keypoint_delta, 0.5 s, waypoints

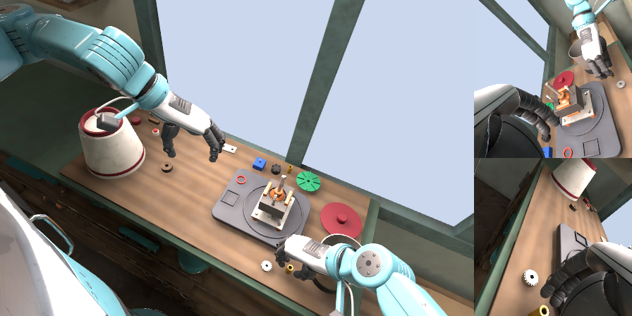R 158 608 208, -3 100 2, -68 -4 73, 22, tips 15 29 124, 23 65 125, 7 65 125. L -62 428 369, 1 100 3, -100 1 0, 67, tips 15 -6 125, 24 -87 126, 6 -88 125. Base. Camera 657, 5 76 64, 100 -7 0

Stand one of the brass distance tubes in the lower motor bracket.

R500511500494500506506500494t500505500i500496500m500495500 L500500500504500500495500500t499500500i500500500m500500500 B500500500
